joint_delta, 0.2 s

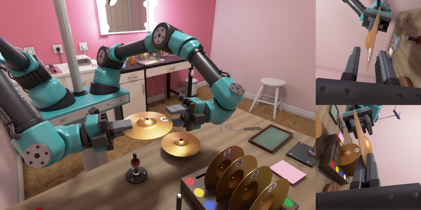R joints 11 48 99 100 70 -67, 657 -119 197, 49 86 10, -5 -9 100, 1. L joints -2 68 55 69 98 -29, 705 6 196, -34 -93 10, -3 -10 -99, 30. Camera 1029 -353 471, -65 62 -44, 69 72 -2

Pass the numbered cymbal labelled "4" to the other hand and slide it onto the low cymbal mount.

R500500500501501500499 L523486518486517489500
